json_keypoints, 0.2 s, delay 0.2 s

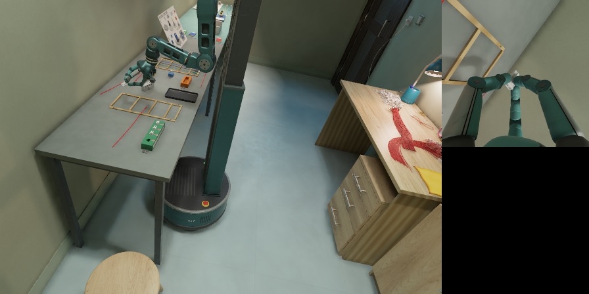R 410 -7 952, 75 18 -63, 64 2 77, 10, tips 0 -17 151, 4 2 151, -15 9 151. Base. Camera 110 1286 1620, -15 -77 -62, -98 6 16
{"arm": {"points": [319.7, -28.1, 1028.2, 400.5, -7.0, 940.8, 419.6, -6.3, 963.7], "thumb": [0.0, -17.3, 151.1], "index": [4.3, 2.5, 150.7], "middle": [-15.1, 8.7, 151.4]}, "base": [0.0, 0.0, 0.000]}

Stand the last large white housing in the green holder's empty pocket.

{"arm": {"points": [339.2, 77.3, 1027.6, 417.5, 110.4, 942.3, 431.5, 103.5, 954.8], "thumb": [0.0, -11.6, 148.6], "index": [2.6, 1.7, 149.9], "middle": [-8.2, 2.8, 147.5]}, "base": [-0.1, 0.0, 0.000]}
